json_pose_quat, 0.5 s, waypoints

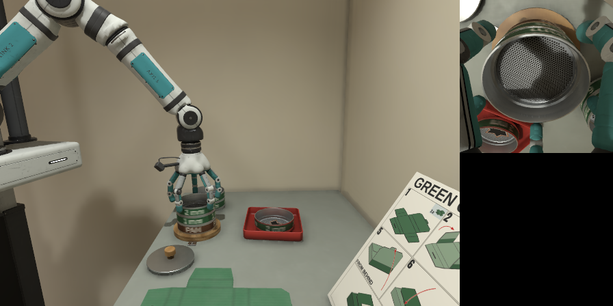R 492 310 925, 0 0 -100, 16 99 0, 132, tips 0 -74 147, 70 -23 147, 43 60 147, -43 60 147, -70 -23 147. Base. Camera 882 -399 1240, -35 91 -21, 94 34 -4
{"arm": {"position": [0.492, 0.310, 0.925], "rotation": [0.000, 0.081, 0.997, 0.000], "gripper": 0.132, "thumb": [0.000, -0.074, 0.147], "index": [0.070, -0.023, 0.147], "middle": [0.043, 0.060, 0.147], "ring": [-0.043, 0.060, 0.147], "little": [-0.070, -0.023, 0.147]}, "base": [0.000, 0.000, 0.000]}

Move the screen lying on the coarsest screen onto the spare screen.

{"arm": {"position": [0.459, 0.380, 0.973], "rotation": [0.075, 0.012, 0.994, 0.074], "gripper": 0.136, "thumb": [0.000, -0.076, 0.147], "index": [0.072, -0.024, 0.146], "middle": [0.045, 0.062, 0.147], "ring": [-0.045, 0.062, 0.146], "little": [-0.072, -0.024, 0.146]}}
